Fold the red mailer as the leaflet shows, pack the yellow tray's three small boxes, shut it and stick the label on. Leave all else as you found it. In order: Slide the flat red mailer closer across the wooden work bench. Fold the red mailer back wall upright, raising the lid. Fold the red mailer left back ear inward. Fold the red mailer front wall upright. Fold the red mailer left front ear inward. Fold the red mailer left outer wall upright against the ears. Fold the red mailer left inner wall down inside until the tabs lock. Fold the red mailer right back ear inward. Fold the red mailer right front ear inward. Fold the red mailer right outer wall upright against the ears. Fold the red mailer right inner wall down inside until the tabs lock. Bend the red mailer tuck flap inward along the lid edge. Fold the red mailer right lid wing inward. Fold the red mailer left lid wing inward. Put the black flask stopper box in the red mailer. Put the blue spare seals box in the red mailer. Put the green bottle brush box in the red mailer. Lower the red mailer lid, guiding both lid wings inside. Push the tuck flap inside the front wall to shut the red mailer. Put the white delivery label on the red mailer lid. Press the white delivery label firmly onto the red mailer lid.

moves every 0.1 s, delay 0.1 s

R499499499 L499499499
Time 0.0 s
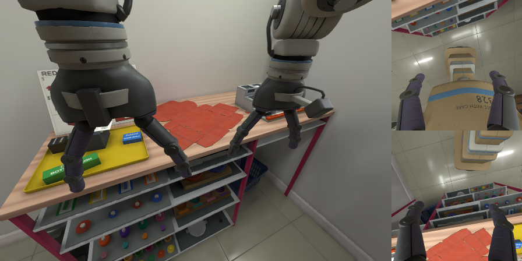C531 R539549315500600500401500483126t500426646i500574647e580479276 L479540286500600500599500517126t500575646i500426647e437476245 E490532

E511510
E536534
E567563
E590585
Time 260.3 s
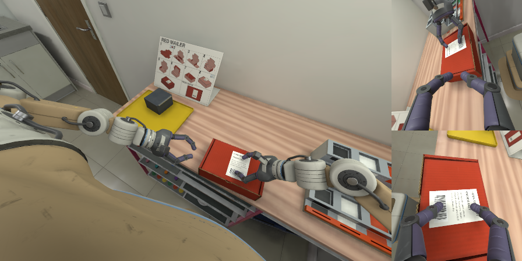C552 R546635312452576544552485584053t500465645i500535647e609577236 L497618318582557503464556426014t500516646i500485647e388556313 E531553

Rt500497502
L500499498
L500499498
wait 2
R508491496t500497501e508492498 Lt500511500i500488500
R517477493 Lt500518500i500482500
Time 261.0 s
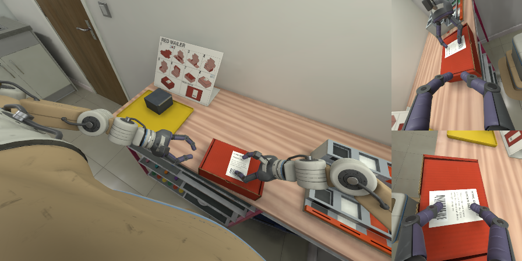C552 R546635312452576544552485584054t500465646i500535647e609577236 L497618318582557503464556426014t500516646i500485647e387556313 E531553

R528473490t500499500 Lt500516500
R537481485t500501499
R543485483t500502499
R544487484
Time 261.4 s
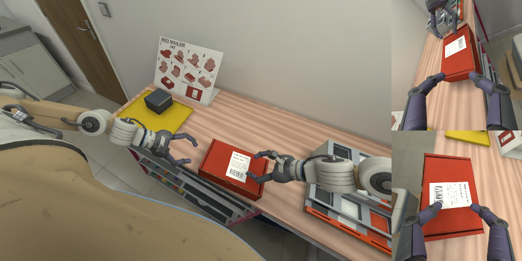C552 R557627308453577544552483584056t500462647i500535647e617571230 L497618317582557503464556425048t500533646i500468647e387556312 E531553

R544488484
R544488484
R543488484
R542489485
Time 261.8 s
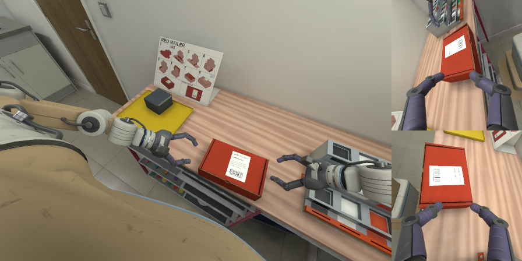C552 R573623303454577545552483584054t500464646i500535647e625566220 L496618317582557503464556426050t500534646i500467647e387556313 E531553

R525493490
R509497496
hold
hold
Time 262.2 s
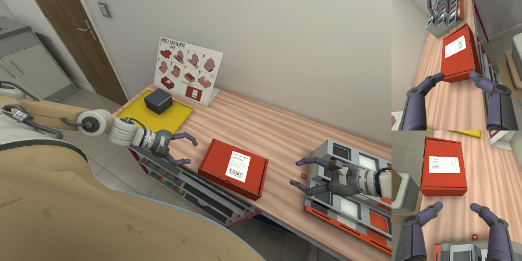C552 R587619298453576544552483584054t500464646i500535647e628562214 L496618317582557503464556426050t500534646i500467647e387556313 E531553

hold
hold
hold
hold
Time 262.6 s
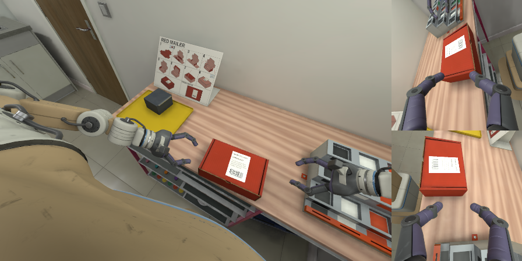C552 R587619298453577544552483584054t500464646i500535647e629562214 L496618317582557503464556426050t500534646i500467647e387556313 E531553

hold
hold
hold
hold
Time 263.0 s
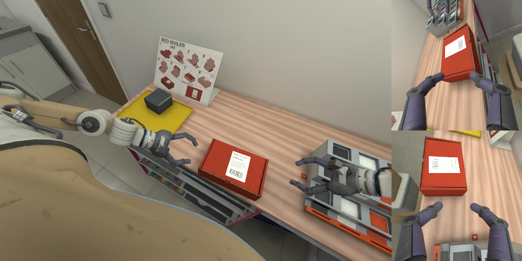C552 R587619298453577544552483584054t500464646i500535647e628562214 L496618317582557503464556426050t500534646i500467647e387556313 E531553

hold
hold
hold
hold
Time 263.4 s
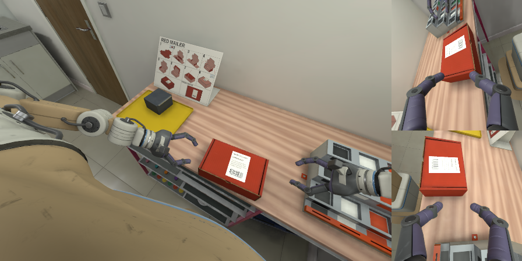C552 R587619298453577544552483584054t500464646i500535647e628562214 L496618317582557503464556426050t500534646i500467647e387556313 E531553

done
